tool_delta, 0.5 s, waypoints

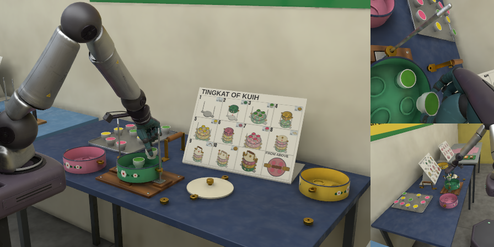R -124 554 1467, 28 96 -6, -2 6 100, 23, tips 15 21 124, 15 73 125, 6 45 63, -10 42 56, -22 42 51. Base. Camera 659, 0 30 95, 100 1 0

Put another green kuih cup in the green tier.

R508498527501500501485t501511498i501489498m500500500r500499501l500500500 B500500500
